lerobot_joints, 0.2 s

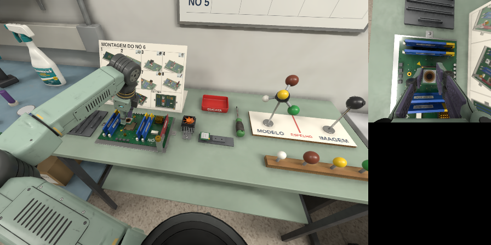R joints -84 97 83 105 101 96 -112, 671 327 68, 10 31 -95, 99 2 11, 30. Torso joints 597. Base. Head 9 46. Camera 236 12 528, 69 10 -72, 15 -99 0
{"j1.pos": -83.6, "j2.pos": 96.7, "j3.pos": 82.7, "j4.pos": 104.6, "j5.pos": 100.8, "j6.pos": 96.3, "j7.pos": -112.1, "grip.pos": 25, "t1.pos": 597.2, "forward.pos": 0.0, "left.pos": 0.0, "turn_left.pos": 0.0, "pan.pos": 8.7, "tilt.pos": 45.8}

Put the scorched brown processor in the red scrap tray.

{"j1.pos": -83.2, "j2.pos": 98.6, "j3.pos": 80.6, "j4.pos": 103.4, "j5.pos": 98.7, "j6.pos": 97.9, "j7.pos": -111.3, "grip.pos": 22, "t1.pos": 597.3, "forward.pos": 0.0, "left.pos": 0.2, "turn_left.pos": 0.0, "pan.pos": 8.6, "tilt.pos": 45.8}
